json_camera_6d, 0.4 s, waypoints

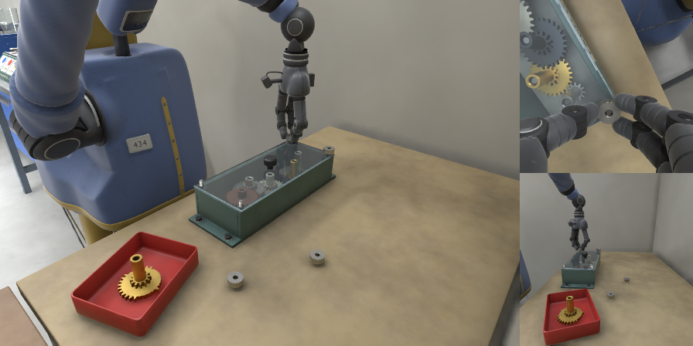R 84 -104 939, -1 88 48, -27 -46 85, 15, tips 0 -19 176, 15 18 177, -15 18 177. Base. Camera 1283, 0 -88 -48
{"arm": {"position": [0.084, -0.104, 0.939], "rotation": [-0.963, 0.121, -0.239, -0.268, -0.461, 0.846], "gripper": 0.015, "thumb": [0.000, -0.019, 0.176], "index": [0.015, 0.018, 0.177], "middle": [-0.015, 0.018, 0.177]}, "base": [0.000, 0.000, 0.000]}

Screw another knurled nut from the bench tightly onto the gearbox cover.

{"arm": {"position": [0.082, -0.105, 0.939], "rotation": [-0.984, -0.090, 0.152, 0.176, -0.468, 0.866], "gripper": 0.000, "thumb": [0.000, 0.004, 0.165], "index": [0.015, 0.000, 0.170], "middle": [-0.015, 0.001, 0.170]}, "base": [0.000, 0.000, 0.000]}
